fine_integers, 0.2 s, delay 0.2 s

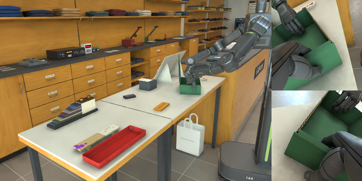R 495 -100 818, -12 -9 -99, -5 99 -9, 43, tips 13 12 104, 18 68 106, 3 67 105, -11 68 102, -23 70 91. L 455 140 837, -21 -2 -98, -18 98 2, 5, tips 14 -42 103, 17 -58 104, 4 -61 104, -10 -60 101, -24 -64 91. Base. Camera 298 1810 1372, 34 -89 -31, -94 -35 -3
49480,-10022,81798,690,-30105,1363,4298,1272,1192,10445,1778,6802,10577,315,6698,10460,-1079,6834,10176,-2301,7015,9138,45467,14011,83700,2668,-29149,-38,542,1359,-4177,10281,1737,-5826,10449,351,-6133,10367,-996,-6021,10136,-2362,-6351,9146,0,0,0

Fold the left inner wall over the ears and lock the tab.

49200,-10142,80982,731,-29990,1631,5204,1271,1089,10445,1782,6795,10580,378,8418,10768,-1082,6814,10174,-2292,7022,9134,45687,13443,82164,2676,-29178,206,0,1272,-5418,9592,1771,-5394,10331,333,-6251,10365,-1046,-5851,10065,-2259,-6353,9146,1,-1,-3
